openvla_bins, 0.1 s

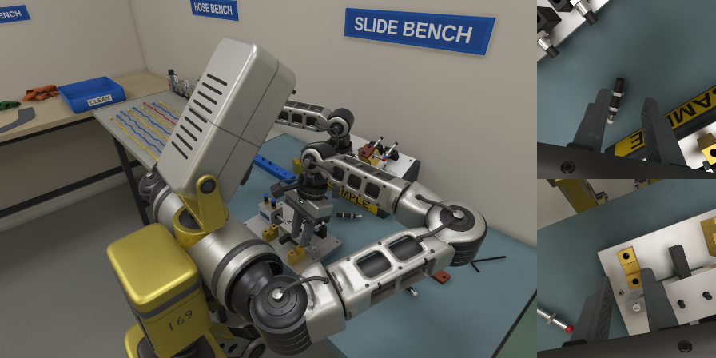R 76 142 802, -15 89 43, -53 -44 73, 28. L 193 32 950, 6 83 56, 18 -56 81, 31. Base. Camera 659, -6 -83 -55

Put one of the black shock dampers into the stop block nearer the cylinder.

135 126 125 130 160 145 64 130 138 133 128 128 128 71 128 128 128
